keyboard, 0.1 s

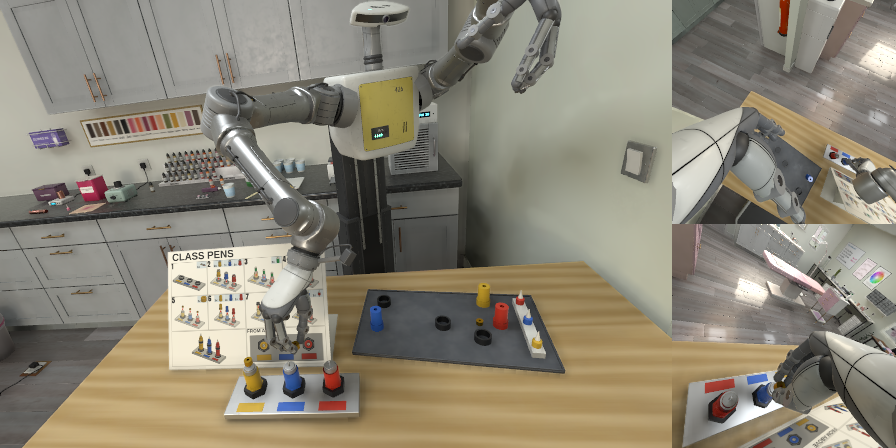R -137 457 504, 0 100 1, -72 1 -69, 8, tips 17 38 134, 26 62 136, 7 63 136, -11 45 64. L 251 7 604, -67 73 12, -52 -59 62, 104, tips 9 10 133, 25 -112 135, 6 -113 135, -11 -113 131. Base. Camera 593, -5 40 91, 99 12 0

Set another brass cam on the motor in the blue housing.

R> a3 f7 s1 x8 ring 0 -1 1
